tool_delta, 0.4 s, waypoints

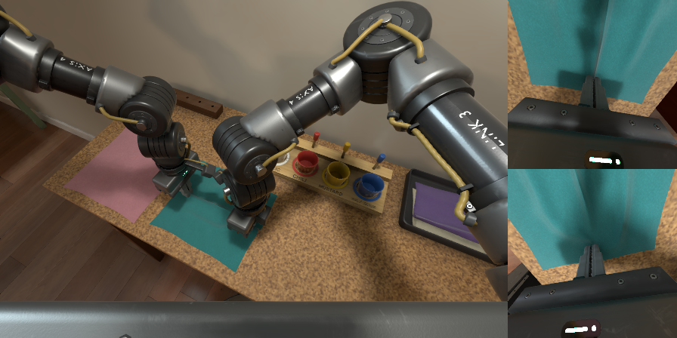R -9 576 225, 0 100 1, 47 -1 88, 2. L -178 577 317, 0 100 0, -48 0 -88, 2. Base. Head 0 56. Camera 1440, 0 83 56, 100 0 0

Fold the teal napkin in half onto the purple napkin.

R499500495501500500498 L499500495500500500499 E500500
